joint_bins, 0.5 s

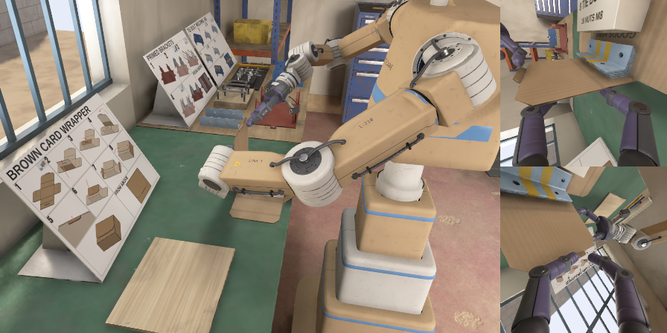R joints 47 36 -60 117 -35 -27 17, 428 -11 196, 45 77 -45, -53 64 56, 13, tips 0 -16 146, 0 14 146. L joints 53 27 -62 58 -52 30 27, 470 74 94, 8 -91 -40, -9 40 -91, 50, tips 0 33 146, 0 -33 147. Torso joints 536. Base. Camera 259 987 664, 15 -84 -52, -98 -19 2

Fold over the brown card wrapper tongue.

152 133 120 117 117 164 84 26 128 128 128 128 128 128 128 128 128 128 128 128 128 100 128 128 128 128 128 128 128 128 128 128
